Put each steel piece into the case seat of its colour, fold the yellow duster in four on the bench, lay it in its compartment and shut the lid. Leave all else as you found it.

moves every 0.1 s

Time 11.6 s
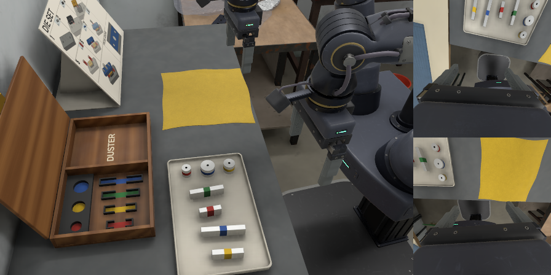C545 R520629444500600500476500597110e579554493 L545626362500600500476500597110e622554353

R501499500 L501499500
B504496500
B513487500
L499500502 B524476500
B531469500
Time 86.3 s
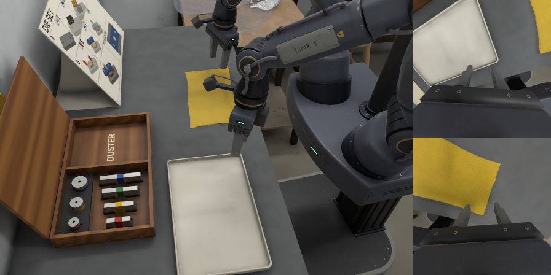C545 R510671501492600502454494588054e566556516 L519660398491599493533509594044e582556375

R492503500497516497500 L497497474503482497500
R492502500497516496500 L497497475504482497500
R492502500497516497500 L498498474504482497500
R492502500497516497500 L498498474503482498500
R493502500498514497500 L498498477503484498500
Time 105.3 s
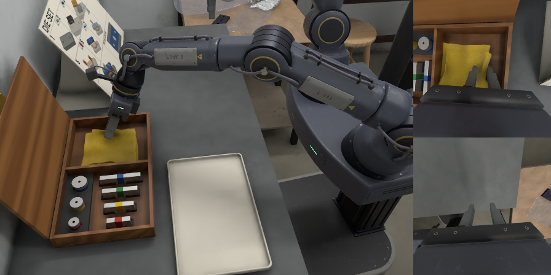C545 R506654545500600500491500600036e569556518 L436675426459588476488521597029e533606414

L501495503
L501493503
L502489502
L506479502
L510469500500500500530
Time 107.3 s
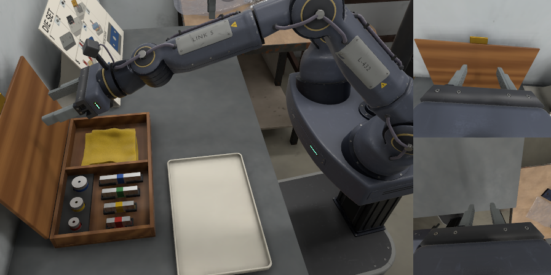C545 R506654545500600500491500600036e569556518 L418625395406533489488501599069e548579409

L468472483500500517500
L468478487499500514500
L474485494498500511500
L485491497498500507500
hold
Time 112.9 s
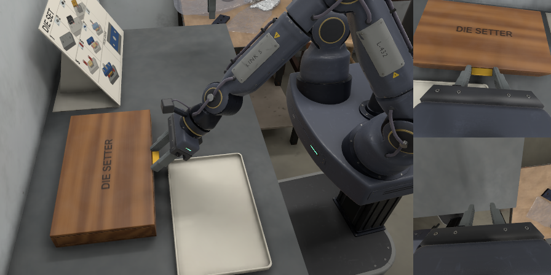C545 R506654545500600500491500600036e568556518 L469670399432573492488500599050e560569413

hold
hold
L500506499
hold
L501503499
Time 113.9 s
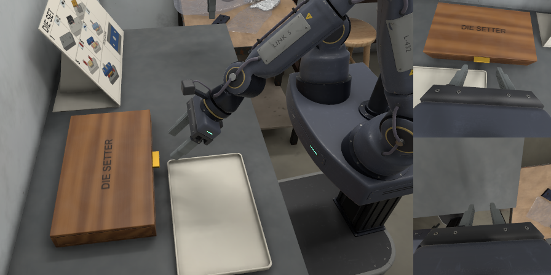C545 R506654545500600500491500600036e569556518 L482657401433574492489500599066e574559408

L526472502
L515484501
hold
hold
hold
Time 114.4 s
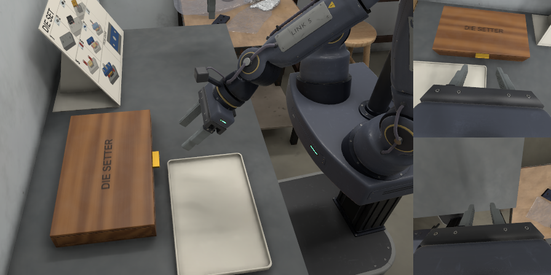C545 R506654545500600500491500600036e568556518 L487652401434574492488500599066e583554402

hold
hold
hold
hold
hold
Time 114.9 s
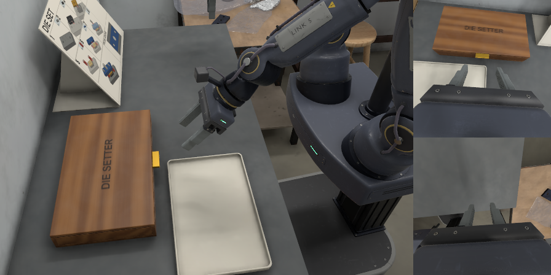C545 R506654545500600500491500600036e568556518 L487652401434574492488500599066e583554402

hold
hold
hold
hold
hold
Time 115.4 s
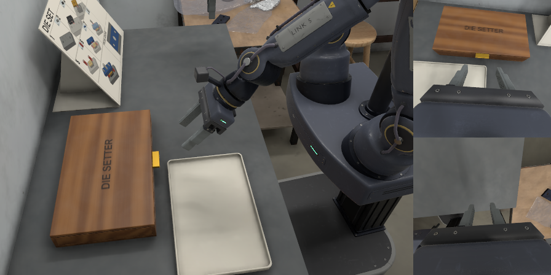C545 R506654545500600500491500600036e568556518 L487652401434574492488500599066e583554402

done
